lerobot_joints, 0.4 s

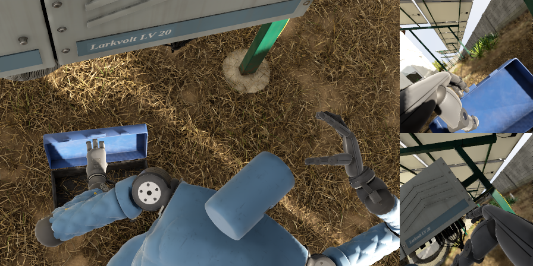R joints 104 39 -20 137 -102 56 -72, 451 -51 1074, -19 98 -11, 92 21 32, 96, tips 17 -13 122, 29 106 123, 6 107 125, -18 107 121. L joints -34 37 3 108 -68 -42 126, 327 510 343, 33 25 -91, -73 -54 -42, 57, tips 17 -10 123, 27 -83 124, 6 -83 124, -16 -83 121. Torso joints 15. Camera -98 202 2145, 36 1 -93, 45 -88 17
{"right_j1.pos": 103.7, "right_j2.pos": 39.2, "right_j3.pos": -19.6, "right_j4.pos": 137.4, "right_j5.pos": -102.1, "right_j6.pos": 56.2, "right_j7.pos": -72.0, "right_grip.pos": 100, "right_thumb_x.pos": 16.8, "right_thumb_y.pos": -12.7, "right_thumb_z.pos": 121.9, "right_index_x.pos": 29.1, "right_index_y.pos": 106.0, "right_index_z.pos": 123.5, "right_middle_x.pos": 5.6, "right_middle_y.pos": 107.0, "right_middle_z.pos": 124.6, "right_ring_x.pos": -18.0, "right_ring_y.pos": 106.8, "right_ring_z.pos": 121.1, "left_j1.pos": -34.0, "left_j2.pos": 37.4, "left_j3.pos": 2.8, "left_j4.pos": 108.5, "left_j5.pos": -68.1, "left_j6.pos": -41.9, "left_j7.pos": 126.0, "left_grip.pos": 59, "left_thumb_x.pos": 16.9, "left_thumb_y.pos": -10.2, "left_thumb_z.pos": 123.4, "left_index_x.pos": 26.9, "left_index_y.pos": -83.1, "left_index_z.pos": 124.5, "left_middle_x.pos": 5.6, "left_middle_y.pos": -83.3, "left_middle_z.pos": 124.2, "left_ring_x.pos": -15.8, "left_ring_y.pos": -82.9, "left_ring_z.pos": 120.7, "t1.pos": 14.9}

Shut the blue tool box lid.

{"right_j1.pos": 103.7, "right_j2.pos": 39.2, "right_j3.pos": -19.6, "right_j4.pos": 137.4, "right_j5.pos": -102.1, "right_j6.pos": 56.2, "right_j7.pos": -72.0, "right_grip.pos": 100, "right_thumb_x.pos": 16.8, "right_thumb_y.pos": -12.7, "right_thumb_z.pos": 121.9, "right_index_x.pos": 29.1, "right_index_y.pos": 105.9, "right_index_z.pos": 123.5, "right_middle_x.pos": 5.6, "right_middle_y.pos": 107.0, "right_middle_z.pos": 124.6, "right_ring_x.pos": -18.0, "right_ring_y.pos": 106.8, "right_ring_z.pos": 121.1, "left_j1.pos": -26.0, "left_j2.pos": 41.2, "left_j3.pos": 3.9, "left_j4.pos": 102.4, "left_j5.pos": -64.5, "left_j6.pos": -39.3, "left_j7.pos": 125.5, "left_grip.pos": 59, "left_thumb_x.pos": 17.0, "left_thumb_y.pos": -10.1, "left_thumb_z.pos": 123.4, "left_index_x.pos": 27.1, "left_index_y.pos": -83.3, "left_index_z.pos": 124.5, "left_middle_x.pos": 5.6, "left_middle_y.pos": -83.4, "left_middle_z.pos": 124.2, "left_ring_x.pos": -15.9, "left_ring_y.pos": -83.0, "left_ring_z.pos": 120.8, "t1.pos": 14.8}
